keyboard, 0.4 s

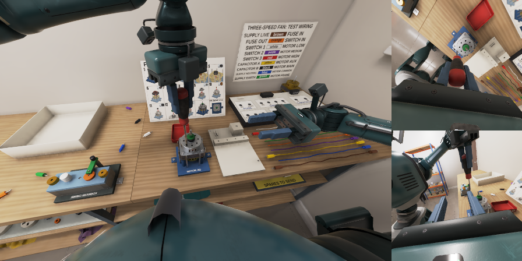R 163 232 247, -99 0 -16, -16 0 99, 48. L -33 183 271, 1 100 0, 77 0 63, 29. Base. Head -10 45. Camera 473, 0 71 71, 100 0 0

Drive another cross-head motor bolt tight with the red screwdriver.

L> d28 r2 w7 k1 q47 x29
